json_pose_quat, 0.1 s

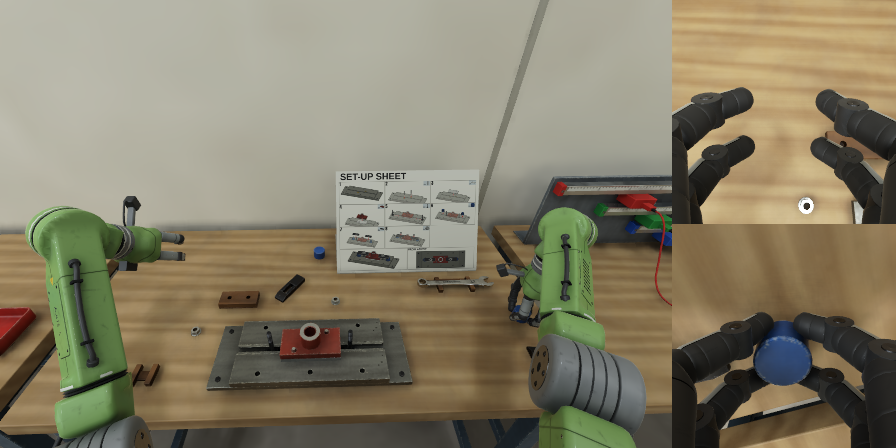R 582 -462 47, 0 0 -100, 95 -31 0, 12, tips 19 -14 145, 18 14 145, -18 12 144, -18 -13 145. L 652 370 207, 71 0 -71, 0 -100 0, 39, tips 18 28 146, 18 -28 146, -18 -28 146, -18 28 146. Base. Camera 123 -4 650, 81 -2 -58, -2 -100 0
{"right": {"position": [0.582, -0.462, 0.047], "rotation": [0.001, 0.810, 0.587, -0.002], "gripper": 0.012, "thumb": [0.019, -0.014, 0.145], "index": [0.018, 0.014, 0.145], "middle": [-0.018, 0.012, 0.144], "ring": [-0.018, -0.013, 0.145]}, "left": {"position": [0.652, 0.370, 0.207], "rotation": [0.001, 0.924, -0.001, 0.383], "gripper": 0.039, "thumb": [0.018, 0.028, 0.146], "index": [0.018, -0.028, 0.146], "middle": [-0.018, -0.028, 0.146], "ring": [-0.018, 0.028, 0.146]}, "base": [0.000, 0.000, 0.000]}

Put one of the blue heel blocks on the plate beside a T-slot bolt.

{"right": {"position": [0.574, -0.417, 0.068], "rotation": [0.001, 0.791, 0.611, -0.002], "gripper": 0.000, "thumb": [0.018, 0.004, 0.136], "index": [0.019, -0.015, 0.129], "middle": [-0.017, -0.012, 0.132], "ring": [-0.017, 0.014, 0.131]}, "left": {"position": [0.651, 0.371, 0.207], "rotation": [0.002, 0.924, -0.001, 0.383], "gripper": 0.040}}
